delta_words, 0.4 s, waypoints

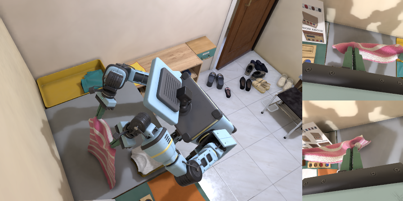R -224 993 639, -39 80 -45, -58 17 80, 4. L -136 987 481, -60 79 -10, -37 -17 92, 4. Base. Camera 1754, 3 80 60, 100 -4 0

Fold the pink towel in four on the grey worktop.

R right 1 up 33 away 7 tipnear 2 ccw 1 tipleft 2 close 4 L up 34 away 7 tipnear 1 cw 1 tipleft 2 close 4 B500500500
